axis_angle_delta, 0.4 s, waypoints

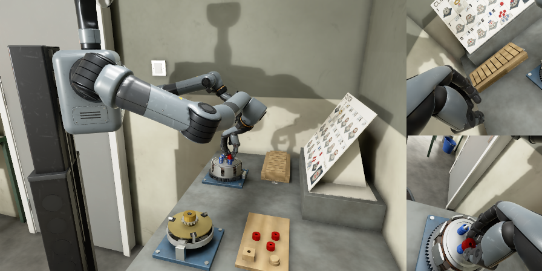R 537 22 121, 1 0 -100, -51 86 0, 16, tips 17 30 124, 25 64 125, 6 61 124, -13 40 67. L 626 257 203, 0 1 -100, -86 51 0, 13, tips 17 -32 124, 25 -62 124, 6 -61 124, -13 -40 66. Base. Camera 193 -963 524, 22 93 -30, 97 -23 -1

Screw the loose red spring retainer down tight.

right position: -0.3 -0.1 -0.1; rotation: 0.00 0.01 -1.00 48.5; gripper: 0.0; thumb: 0.2 1.5 -0.5; index: -0.1 -0.9 -0.3; middle: 0.0 -0.7 -0.3; ring: 0.0 0.0 -0.3
left position: -0.1 -0.2 0.1; rotation: 0.91 -0.35 -0.22 0.1; gripper: 1.3; thumb: 0.0 0.0 0.0; index: 0.0 0.0 0.0; middle: 0.0 0.0 0.0; ring: 0.0 0.0 0.0
base: 0.0 0.0 0.0
